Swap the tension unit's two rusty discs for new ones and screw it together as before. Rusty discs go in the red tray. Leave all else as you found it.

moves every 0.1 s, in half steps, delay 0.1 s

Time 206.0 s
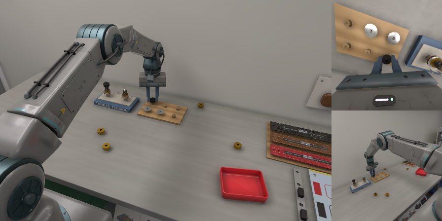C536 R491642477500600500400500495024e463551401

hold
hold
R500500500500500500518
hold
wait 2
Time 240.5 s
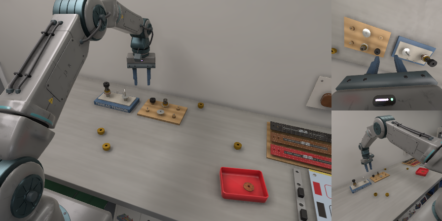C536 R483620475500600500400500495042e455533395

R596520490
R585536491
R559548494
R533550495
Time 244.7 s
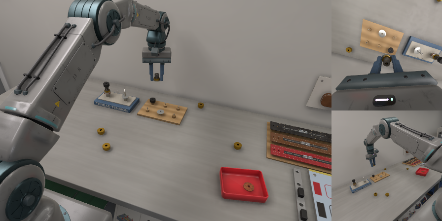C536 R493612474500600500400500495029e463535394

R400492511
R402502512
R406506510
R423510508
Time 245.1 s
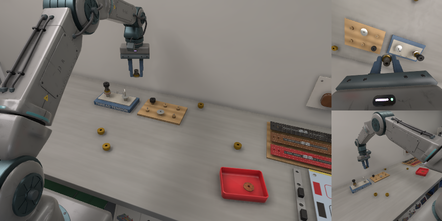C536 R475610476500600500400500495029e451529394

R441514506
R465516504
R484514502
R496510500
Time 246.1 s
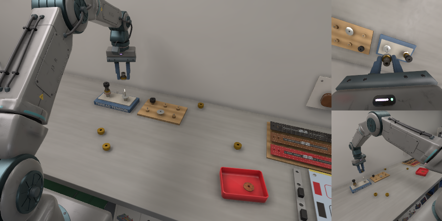C536 R461615477500600500400500495029e445530395

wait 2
R502508500
R500520500
R500536500
R500546500
R500542500
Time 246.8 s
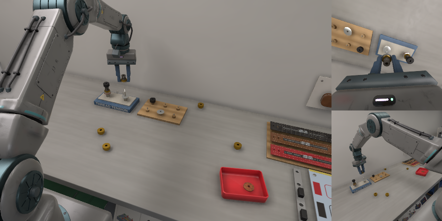C536 R461618477500600500400500495029e445531396

R500528500
R500516498
R500508498
R500502500
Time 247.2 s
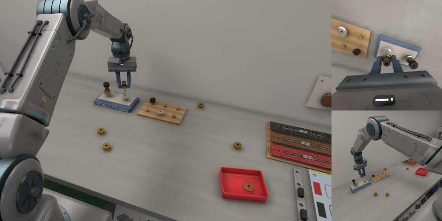C536 R461626477500600500400500495029e445534398

hold
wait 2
R500502500
R500506500
R500510500
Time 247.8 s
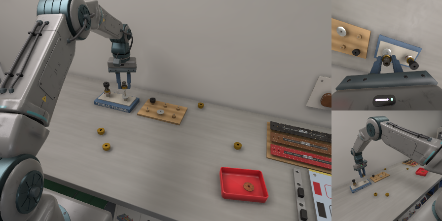C536 R461626478500600500400500495029e445534398

R500512500
R500512500
R500512498
R500512498
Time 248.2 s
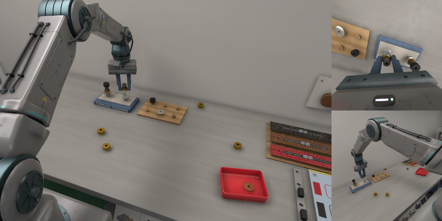C536 R461629478500600500400500495029e445536398

R500510500
R500510500
R500510500
R500512500
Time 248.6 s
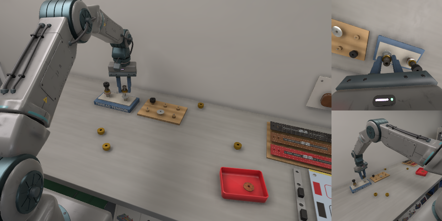C536 R461631478500600500400500495029e445537399

R500512500
R500510500
R500510500
R500510500
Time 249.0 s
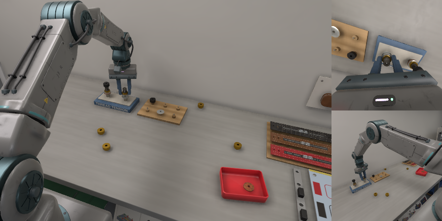C536 R461634478500600500400500495029e445538399

R500512500
R500508500
R500504500
hold
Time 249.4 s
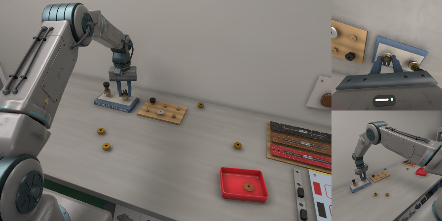C536 R461636478500600500400500495029e445539400

hold
hold
R500500498500500500513
hold
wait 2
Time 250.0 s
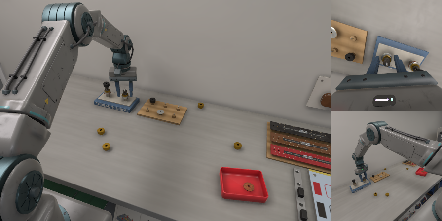C536 R461636477500600500400500495042e445539400

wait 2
R500490500
R500476500
R502458500
R504446500
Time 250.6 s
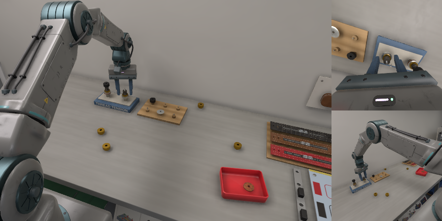C536 R461634477500600500400500495042e445538399

R518442502
R536446500
R568462499
R595484500
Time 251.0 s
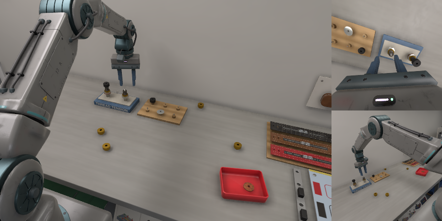C536 R466621478500600500400500495042e447533397

R605510499
R599530500
R572548500
R544558501
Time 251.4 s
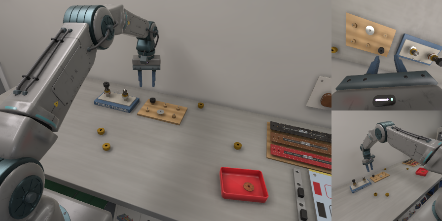C536 R487624477500600500400500495042e458539398

R518548500
R506530499
R500514500
R500506500
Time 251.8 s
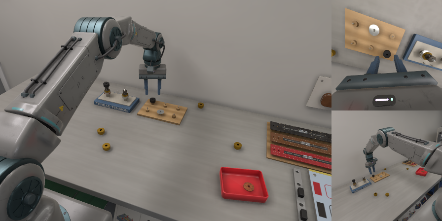C536 R491633477500600500400500495042e462546399

R500502500
hold
hold
R500502500
hold
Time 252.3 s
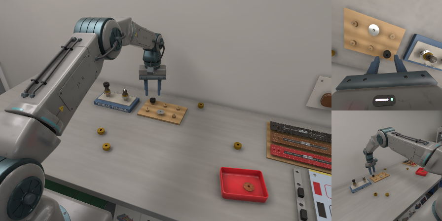C536 R491634477500600500400500495042e462546399

hold
hold
R498506500
R498516500
R500528498
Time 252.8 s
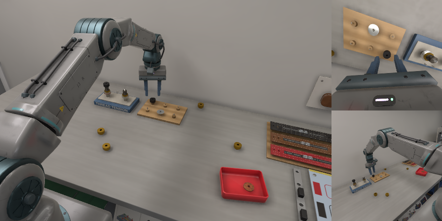C536 R491635478500600500400500495042e462547400

R500534498
R500530500
R500520500
R500512500
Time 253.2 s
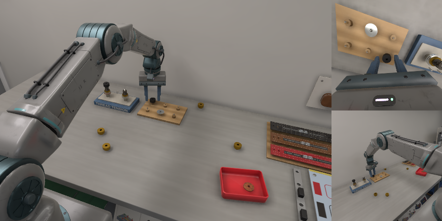C536 R491641477500600500400500495042e463550401

R500506500
hold
R500500500
R500500500500500500477
hold
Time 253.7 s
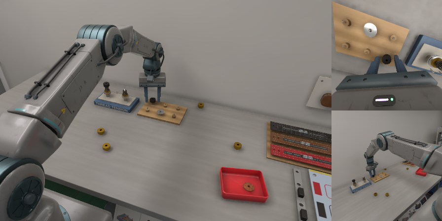C536 R491642477500600500400500496042e463551401

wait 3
R500500500500500500494
hold
hold
R500490500
R500476500
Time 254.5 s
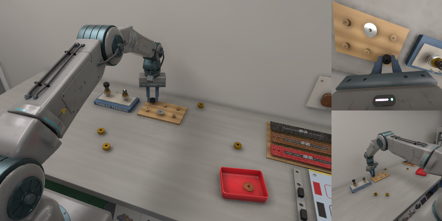C536 R491642477500600500400500496024e463551401

R500454500
R496436498
R490414499
R478402500
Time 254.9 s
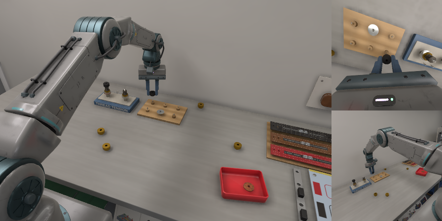C536 R491631477500600500400500496024e462546399

R458406502
R436422501
R413452501e447458490
R403482500e442468494
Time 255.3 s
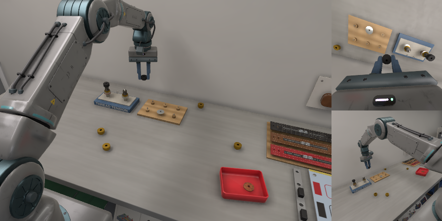C536 R480613478500600500400500495024e457535396

R410504498e450478497
R430514499
R458518500
R480516502
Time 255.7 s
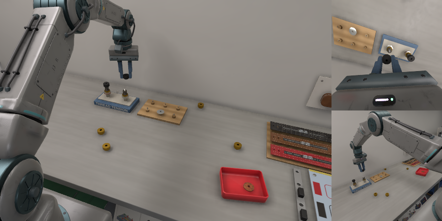C536 R463613477500600500400500495024e446530395

R492512499
hold
hold
R502500500
hold
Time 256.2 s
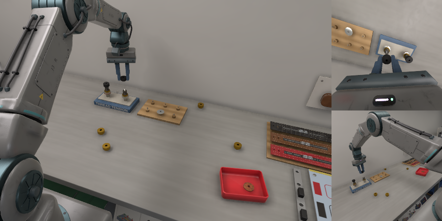C536 R461616477500600500400500495024e445530395

hold
R500500500
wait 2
R500508500
R500518500
R500530500
R500536500
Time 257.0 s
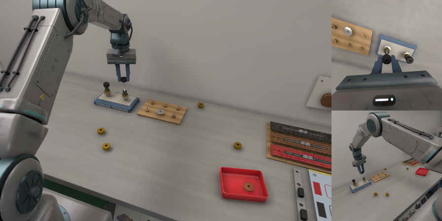C536 R461618477500600500400500495024e445531396

R500534500
R500528500
R500520498
R500514500
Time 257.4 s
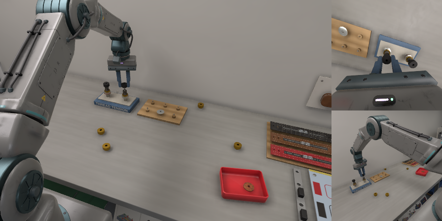C536 R461624478500600500400500495024e445534397

R500508500
R500506500
hold
hold
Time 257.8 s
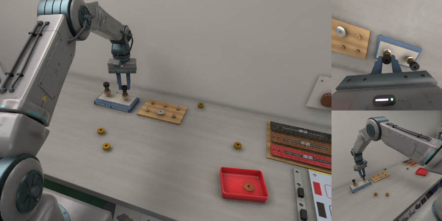C536 R461627478500600500400500495025e445535398

R500500500502542500500
R500500500502584500500
R500500500500600500500
R500500500500600500500
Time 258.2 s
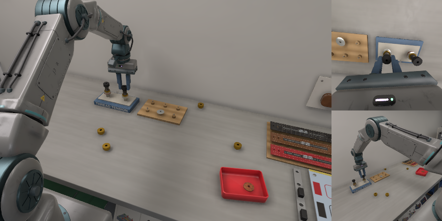C536 R461627478500600500403500525024e443535398

R500500500500602498500
R500498500500602498500
R502498500500602498500
R502498500500602498500
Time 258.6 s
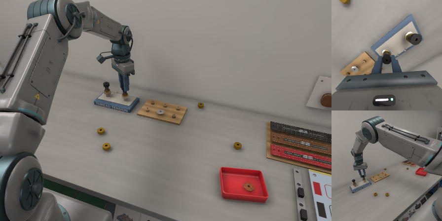C536 R461627477500600500439500579024e438536399

R502498500500602498500
R502498500500600498500
R502498500502600498500
R502498500502602498500
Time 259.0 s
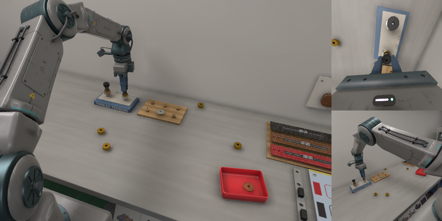C536 R460627477499600500519500598024e434538400

R502498500500602498500e471516505
R502498500500602498500
R502498500500602498500
R502496500500602498500
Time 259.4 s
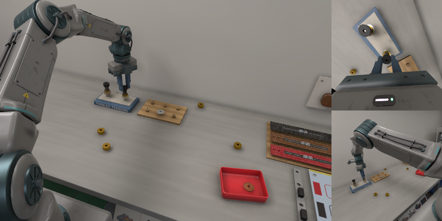C536 R460628477499600500581501558024e429540401

R502496500500602498500
R502496502500594498500
R502496502500560498500
hold
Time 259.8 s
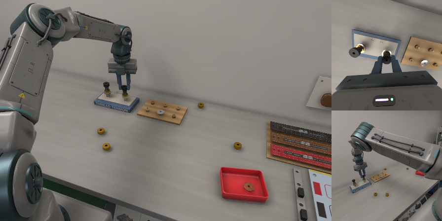C536 R460628477499600500599501489024e425543401

hold
hold
R500500500500500500500
hold
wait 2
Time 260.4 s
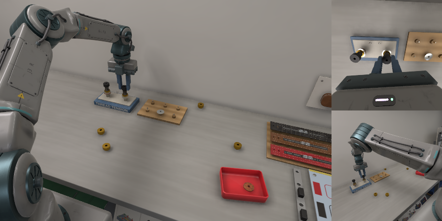C536 R460628477499600500598501478024e425543401

R500500500500500500512
hold
hold
hold
R502500500500482498500
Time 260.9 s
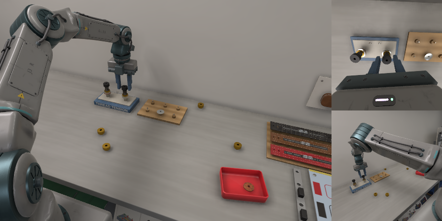C536 R460628477499600500598501478036e425543401

R504498500500438498500
R504496500500402500500
R502498500500390502500
R500500500500388500500
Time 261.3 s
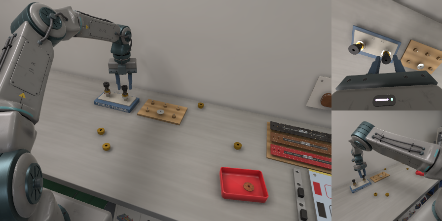C536 R461627478500600500598500518036e427542401

R498500498500388500500
R500500498500388500500
R500500500498386502500
R500500500498386502500e520494498
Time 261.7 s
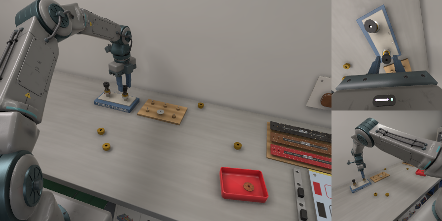C536 R461627477500600500553500585036e432538400

R500500500500388500500
R500500500500388500500
R500500500500386502500
R500500500498388502500
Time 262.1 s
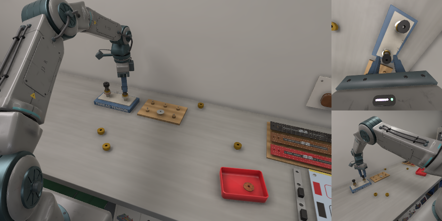C536 R461627477500600500472500596036e436536399

R500500498500388500500
R500500500500388500500
R500500500500388500500
R500500500498386500500
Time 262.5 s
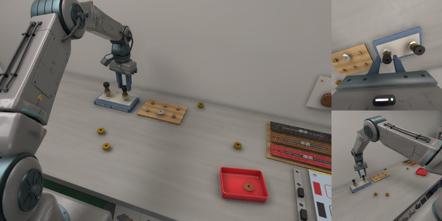C536 R461627477500600500410500543036e442535398

R498500498498386502500
R500500500500388502500
R500500500500388502500
R498500500500388500500
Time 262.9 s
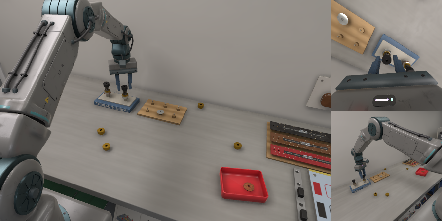C536 R461627478500600500408500462036e448534397

R498500500500388500500
R500500500500386500500e519502496
R500500500500386502500
R500500500500388502500
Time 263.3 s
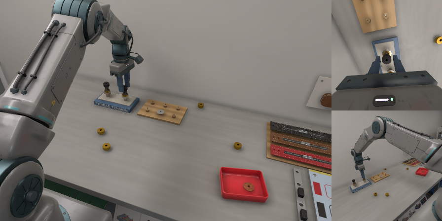C536 R461627478500600500467500406036e453535397

R500498500500388500500
R500500500500388500500
R498500500500388500500
R500500500500388502500
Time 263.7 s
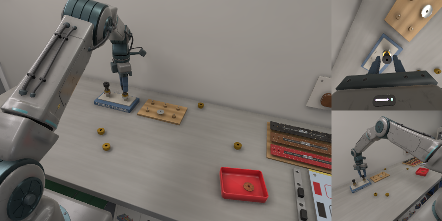C536 R461627478500600500548500412036e459536396

R500500498500386502500
R500500500500404500500
R500500500500448500500
R500500500500484500500
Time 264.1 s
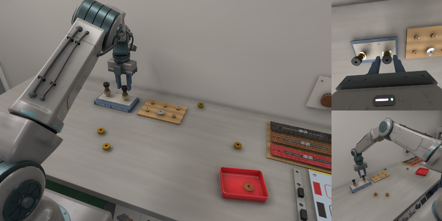C536 R461627477500600500596500472036e464538395

hold
hold
R498500500500502500482
hold
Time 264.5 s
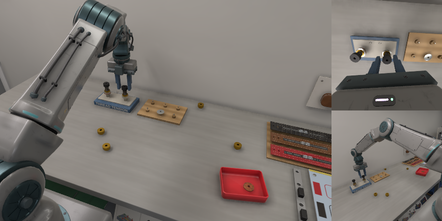C536 R461627477500600500598500479036e464538395

hold
hold
R498500500500516500500
R498500500500560500500
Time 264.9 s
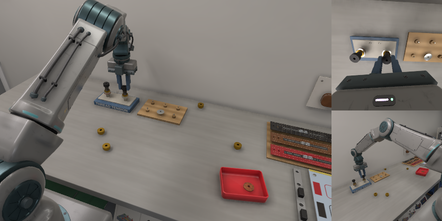C536 R461627477500600500597500477024e464538395

R500500500500596500500
R500500500500612500500
R500500500500614500500
R500500500500612498500
